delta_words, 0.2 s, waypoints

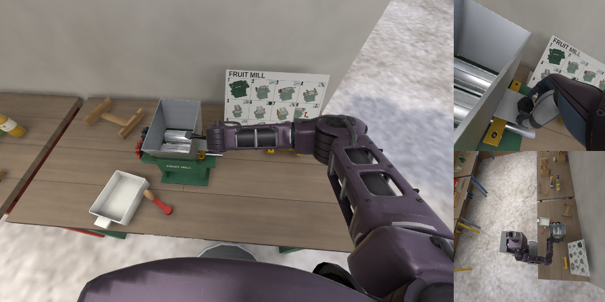R -52 555 389, -25 97 6, 24 0 97, 25, tips 12 13 104, 13 65 106, 5 36 62, -8 34 54, -18 33 47. Base. Head 4 58. Camera 744, 0 85 53, 100 0 0

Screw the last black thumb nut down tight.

R right 1 near 1 ccw 23 close 1t500500500i500500500m500500500r500500501l500500501 B500500500
